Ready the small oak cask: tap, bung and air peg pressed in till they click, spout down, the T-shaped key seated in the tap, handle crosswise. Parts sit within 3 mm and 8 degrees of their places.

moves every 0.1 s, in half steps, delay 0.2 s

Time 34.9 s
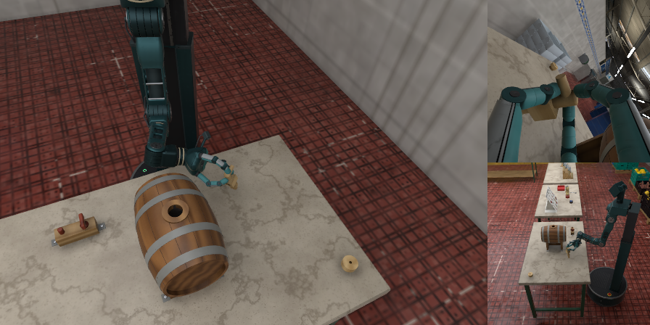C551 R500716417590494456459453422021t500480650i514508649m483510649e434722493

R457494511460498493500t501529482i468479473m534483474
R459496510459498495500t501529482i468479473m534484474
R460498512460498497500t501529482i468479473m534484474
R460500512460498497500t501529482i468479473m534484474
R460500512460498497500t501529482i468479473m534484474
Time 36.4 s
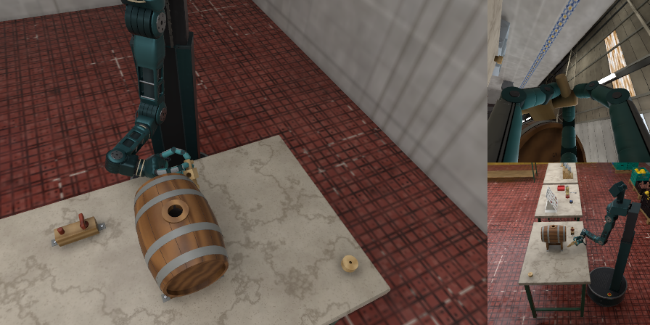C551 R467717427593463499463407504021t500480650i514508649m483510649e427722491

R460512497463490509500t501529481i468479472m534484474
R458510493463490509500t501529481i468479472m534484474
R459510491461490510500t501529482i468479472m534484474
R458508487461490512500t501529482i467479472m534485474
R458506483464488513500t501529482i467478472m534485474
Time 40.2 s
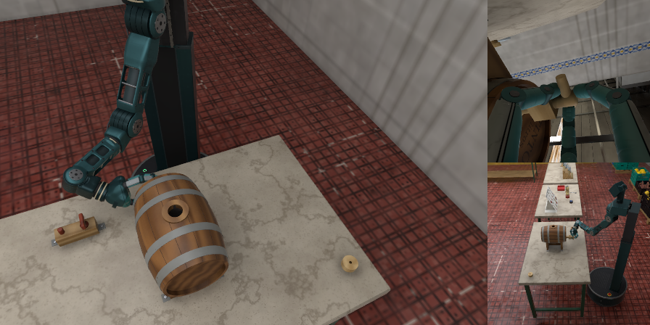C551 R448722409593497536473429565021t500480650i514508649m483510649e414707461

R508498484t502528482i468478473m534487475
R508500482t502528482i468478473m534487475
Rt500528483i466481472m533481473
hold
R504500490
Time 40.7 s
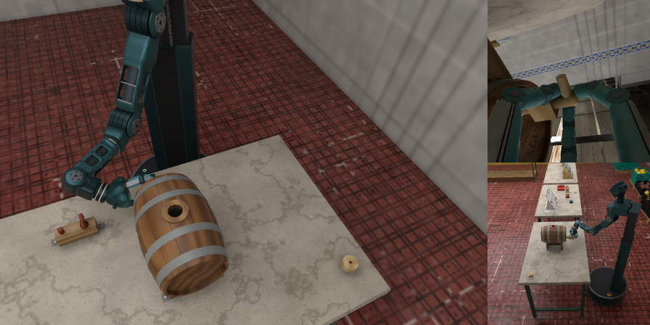C551 R448721409593497537472429565021t500481650i515508649m483510649e414706459

R502500495
R500500500
R498500505
R498500505
hold
hold
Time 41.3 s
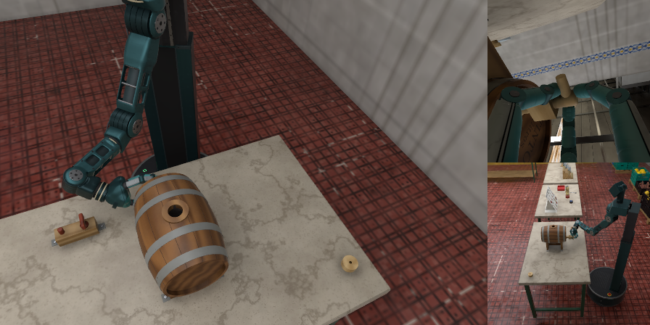C551 R448721409593497536473429565021t500480650i514508649m483510649e414707461

Rt500515492i481489488m519489489
Rt500501500i499500500m501500500
Rt500499500i501500500m499500500
Rt500499500i501501500m499501500
R501500502t500499499i501501500m499501500
Rt500499499i502501500m498501500
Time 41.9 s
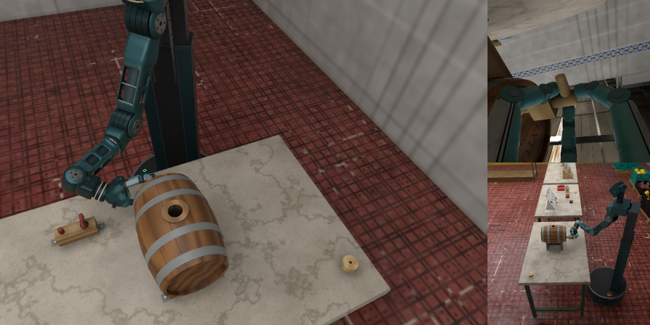C551 R447721409593497536473429566025t500477651i516509650m481511650e414708461

Rt500490501i511507502m491505501
Rt500480501i517510502m486508501
Rt500476502i517510502m486508502
R495500498t500492501i505503501m497502501
R477500492t500499501i504502501m497502501
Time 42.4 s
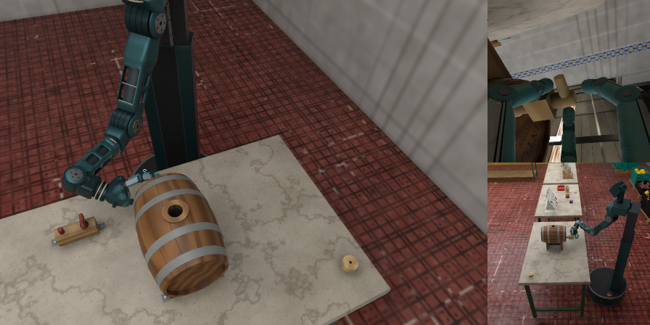C551 R447721409593497536473429565063t500456652i532519652m467519652e414708461

R457500485t500498500i507504500m494504500
R443496478498500501500t500493500i511506500m490506500
R440482475496502500500t500494500
R445450473488504498500m495503500
R454422472481504497500
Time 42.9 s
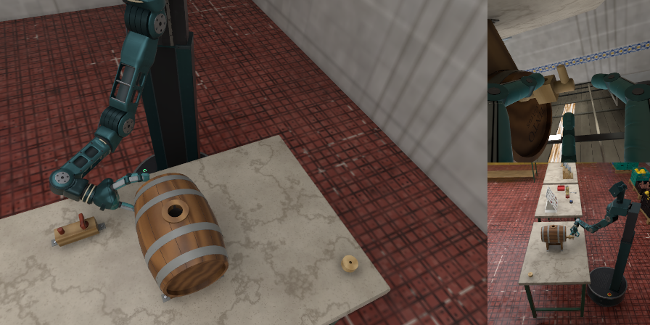C551 R436720405594497535473430566078t500452652i541524652m460523652e406700455

R463406474478502500500
R475400476477500503500
R489396472477498507500
R506396472479494511500
R528400469477492514500
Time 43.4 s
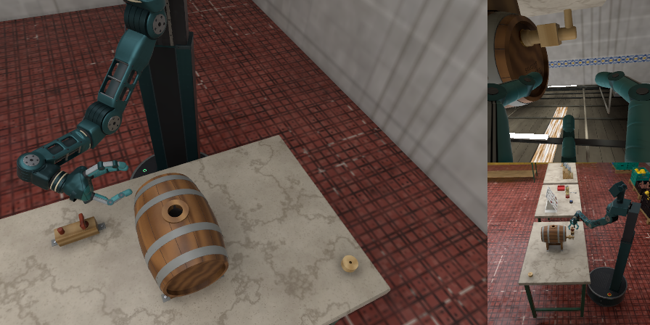C551 R427695397594506534475445579081t500451652i543525652m458524652e400692449

R548408465478492515500
R565422463482492518500
R575434462483492518500
R584444463483492518500
R591454464483494518500
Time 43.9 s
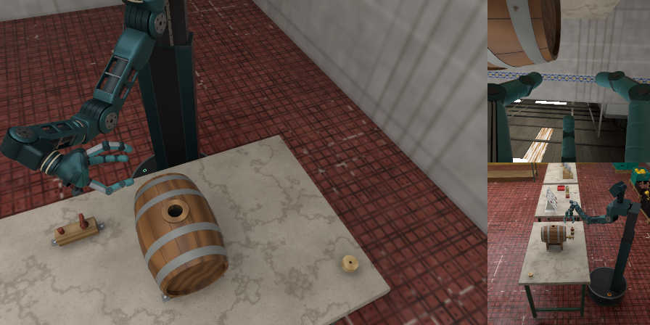C551 R443671387587530538476458587081t500451652i543525652m458524652e406678436

R597464467485496515500
R602474469486496514500
R603482471486496514500
R604490474486496514500
R604498479486498514500
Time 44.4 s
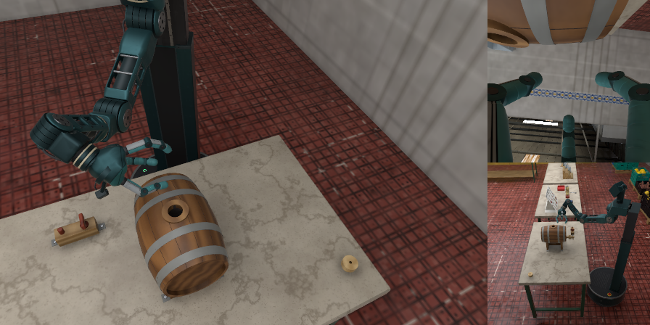C551 R467664379580546537477466591081t500451652i543525652m458524652e423668427

R606504484484498513500
R607512486485496515500
R605520491485496515500
R602530495485496515500
R599540498485496517500
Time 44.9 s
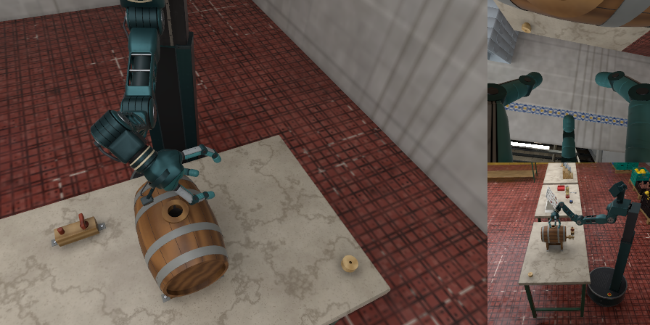C551 R496666374571562533477475594081t500451652i543525652m458524652e444663426

R597548503485496517500
R590556508483494518500
R581566514484494519500
R574574517484492519500
R566580518482492520500
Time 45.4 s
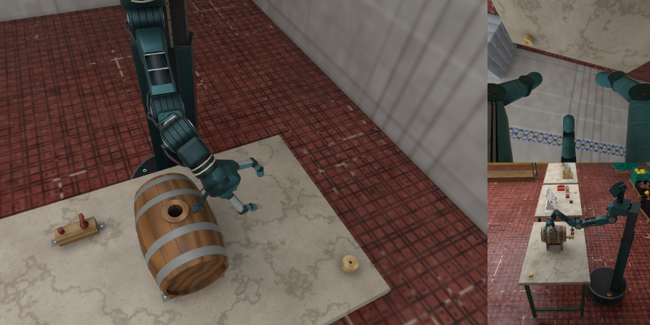C551 R521681376558577527475485596081t500451652i543525652m458524652e462665431

R556586520483490522500
R545592525485490521500
R535598527487490521500
R524602527487488521500
R514600524486488519500
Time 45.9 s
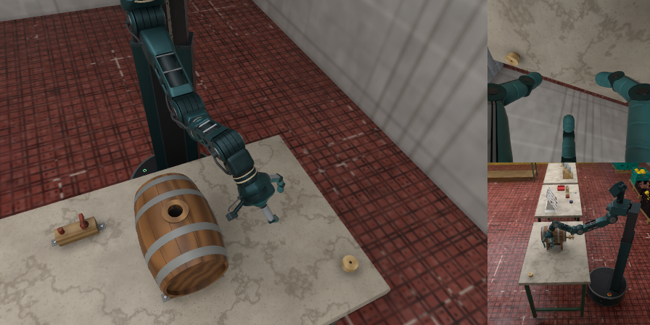C551 R535706381539590520468492594081t500451652i543525652m458524652e474672440

R504596524490490517500
R494584522493492514500
R492562516495494509500
R493540509496496506500
R495518504
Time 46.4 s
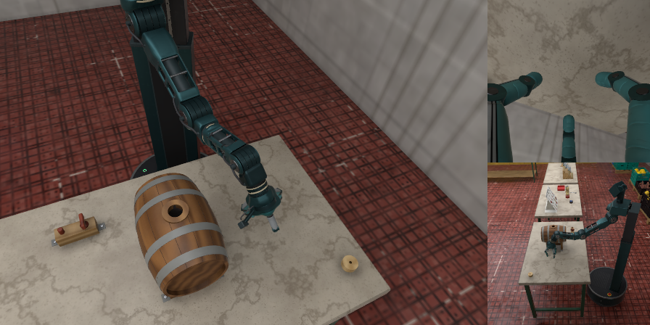C551 R535731388523596515460495591081t500451652i543525652m458524652e476682448

hold
hold
hold
B500500502
B500500512
B500500530
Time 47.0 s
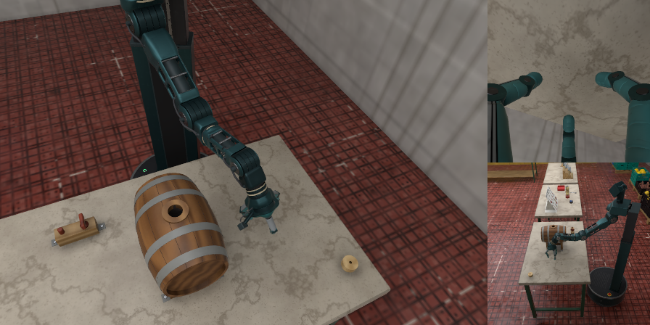C551 R535732388522596514459496591081t500451652i543525652m458524652e476683449

R503500503 B500500547
R506500504 B500500558
B500500563
B500500562
B500500554
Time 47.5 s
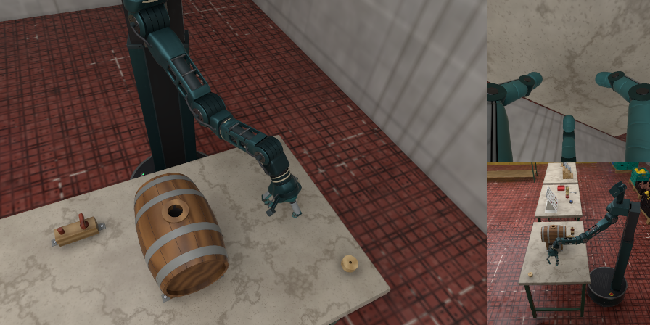C551 R561732412519596519442496581081t500451652i543525652m458524652e489683458

B500500540
B500500523
R498500498 B502500508
R496500496 B510500502
B521500503
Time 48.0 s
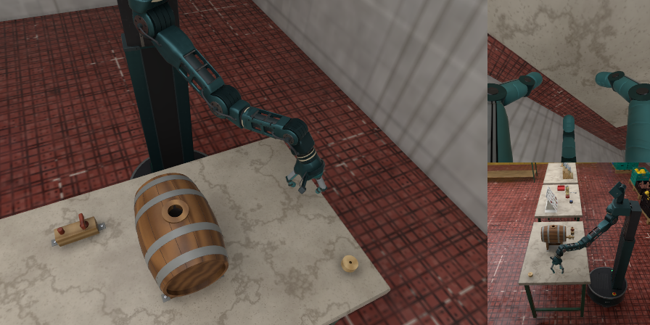C551 R573732426517597520434496575081t500451652i543525652m458524652e498683465

B533500506
R504506494 B543500509
B552501512
B558501514
B563501513
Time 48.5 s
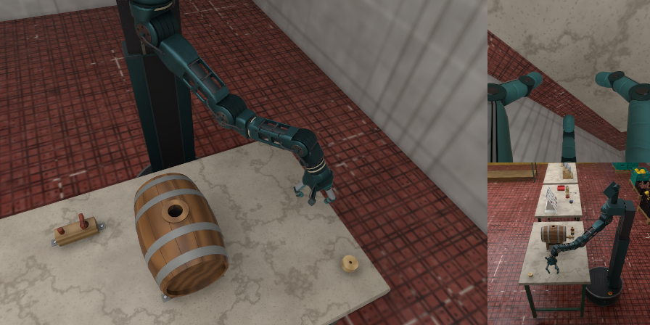C551 R581732411516596521432496573081t500451652i543525652m458524652e506683449

B565501513
B564501514
B562501514
B558501513
B551500511
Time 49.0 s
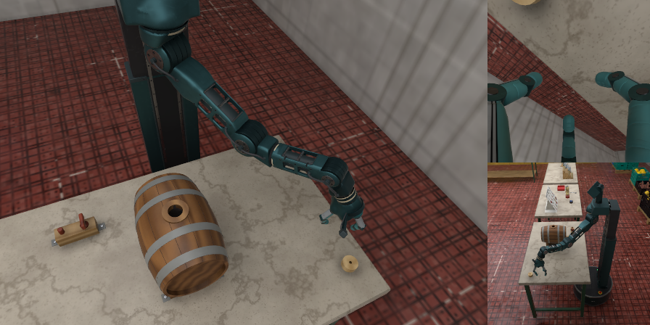C551 R600733386515596522428495569081t500451652i543525652m458524652e522683420

B541500508
B531500507
B521500506
hold
hold
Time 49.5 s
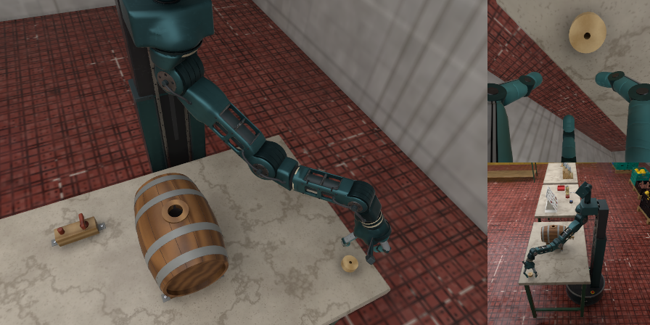C551 R611733372514596522426495567081t500451652i543525652m458524652e532683403

hold
hold
hold
hold
hold
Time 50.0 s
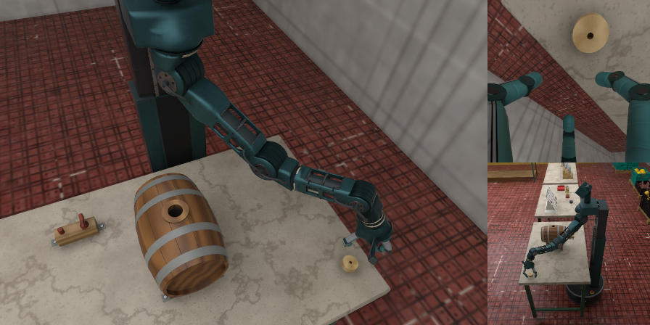C551 R611732372514596522426496567081t500451652i543525652m458524652e532683403

hold
R490496496498500506500
R481496483494500510500
R473498465488502516500
R469500453483504517500
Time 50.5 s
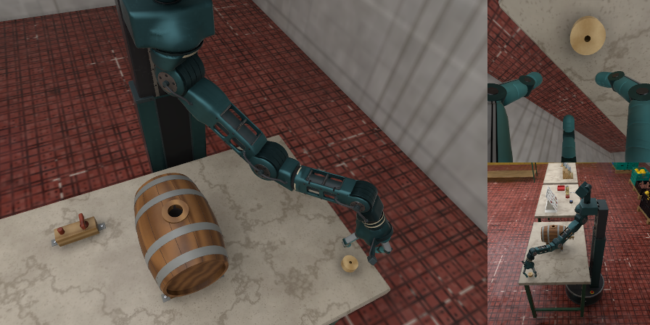C551 R609732371511597520426494567081t500451652i543525652m458524652e532682403

R471502453480506513500
R477506461478506509500
R485512476482504505500
R492512490488500502500
R496508498494500500500
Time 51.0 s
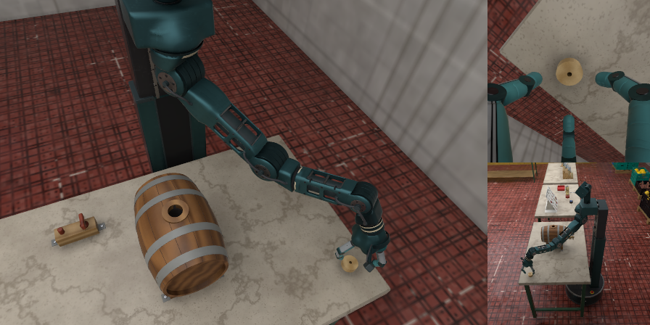C551 R602734359500600502430499571081t500451652i543525652m458524652e532683403

hold
R500500500498500500500
hold
hold
R502514498t500503500i498499500m502499500
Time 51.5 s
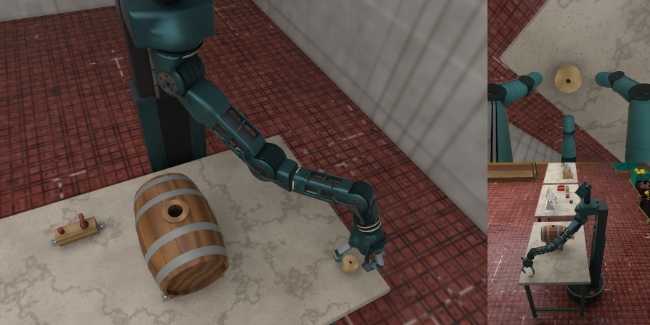C551 R601735359500600499429501571081t500451652i543525652m458524652e531684404

R502528498t500505500i496498500m504498500
R500538498t500505500
R500542498t500505500i496498500m504498500
R500536498500500500500t500505500i496498500m504498500
R500526500t500505500i496498500m504498500
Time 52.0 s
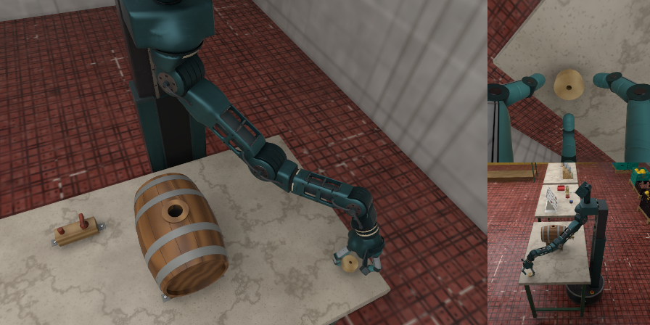C551 R602743359500600500429500571071t500457653i539522652m462522652e531684404

R500514500500500500500t500505500i496498500m504498500
Rt500505500i496498500m504498500
Rt500505500i496498500m504498500
Rt500505500i496498500m504498500
Rt500505500i496498500m504498500
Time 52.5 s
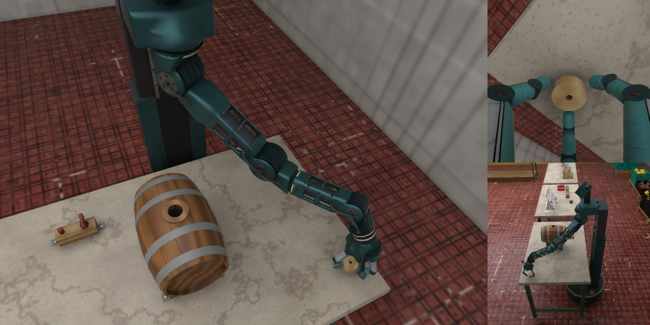C551 R602746359500600500429500571059t500464652i534519652m467519652e532684404

Rt500505500i496498500m504498500
Rt500505500i496498500m504498500
Rt500505500i496498500m504498500
Rt500505500i496498500m504498500
Rt500505500i496498500m504498500
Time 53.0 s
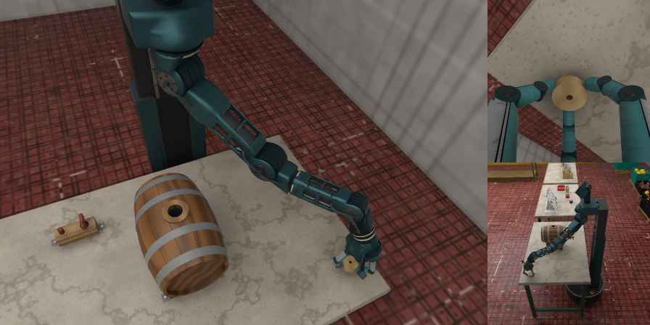C551 R602746359500600500429500571045t500472653i528516652m472516652e532684404

Rt500506497i492495497m508496497
Rt500519491i475486488m524486488
Rt500531483i462478474m537479475
Rt500533480i458476469m540477470
R500496500m539478471
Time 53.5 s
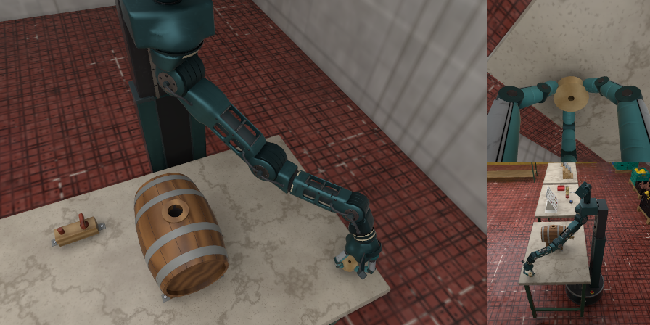C551 R602746359500600500429500571038t500476652i526515652m476514651e532684404

R500486500t500532481m538478472
R500472500
R500462500
R500456500
R500462500
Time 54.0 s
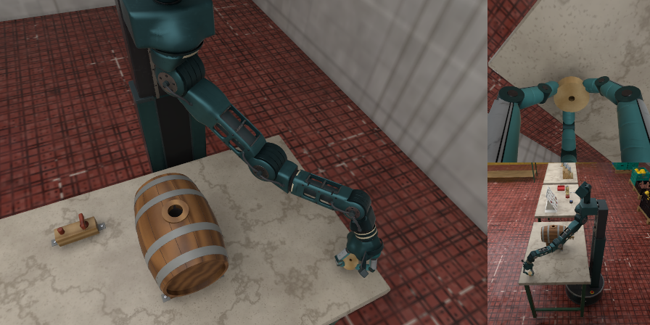C551 R602741359500600500429500571038t500476651i526515652m476514651e532684404

R500472500
R500486500
hold
hold
hold
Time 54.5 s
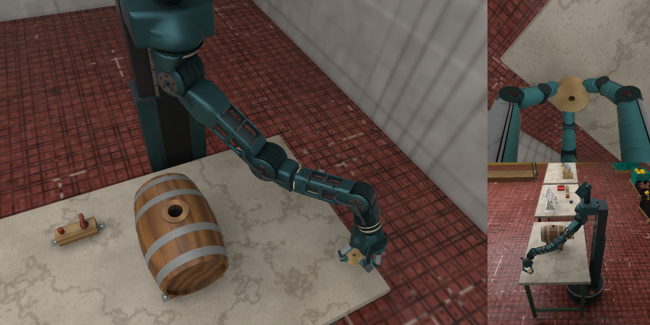C551 R602735359500600500429500571038t500476651i526515652m476514651e532683404

R500490500i458476469m539479473e500490500
R500474500m539479473e500474500
R500460500m539479473e500460500
R498450500m539479473e500454500
R498444500m539479473e502454498
R500450500m539479473e502456500
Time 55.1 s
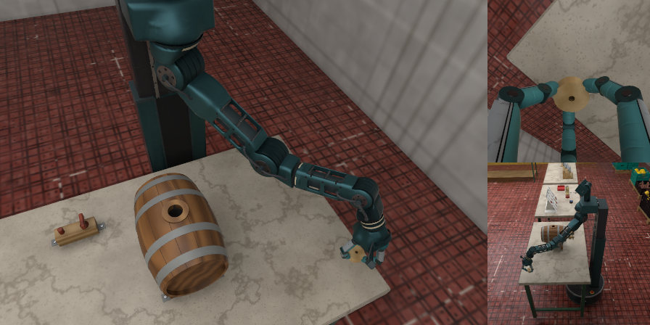C551 R602726359500600500429500571038t500476651i526515652m476514651e532676404

R500458500t500531482m539480473e502458500
R500462500m539480473e500458500
R500468500m539480473e500458500
R500482500m539480473e500472500
Rm539480473
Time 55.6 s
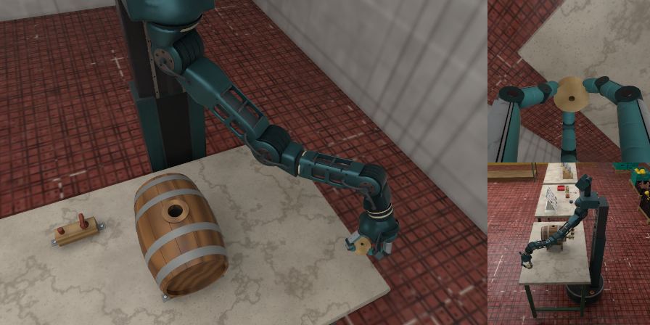C551 R602715359500600500429500571038t500476651i526515652m476514651e532664403

Rm539480473
Rm539480473
Rm539480473
Rm539480473
Ri458476468m539480473 B496500500
Rm539480473 B486500500
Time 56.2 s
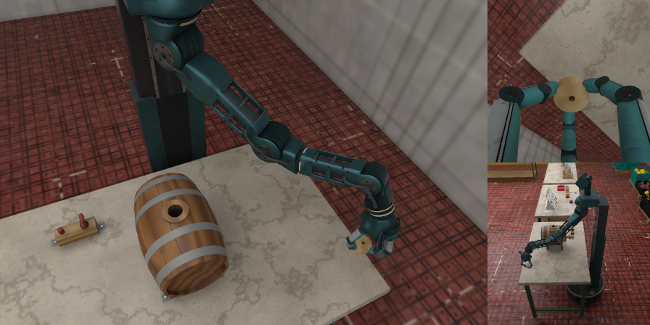C551 R602714359500600500429500571038t500476651i526515652m476514651e532663403

Rm540480473 B474500499
Rm540481473 B462500497
Rm540481473 B452500496
Rm540481473 B444500497
Rm540481473 B439500497
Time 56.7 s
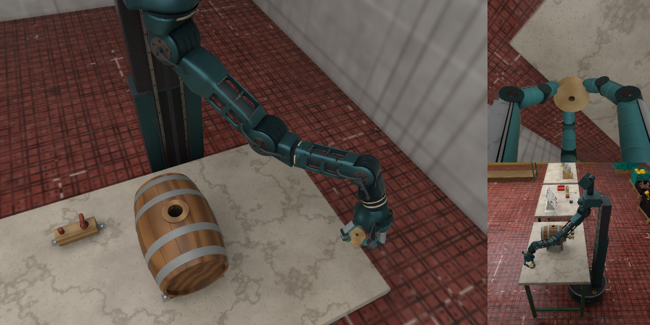C551 R596715370500600500429500571038t500476651i526515652m476514651e525663418

Rm540481473 B437500497
Rm540481473 B437501497
Rm540481473 B439501497
R498500500t501531482m540481473 B444500499
Rt501531482m540481473 B452500501
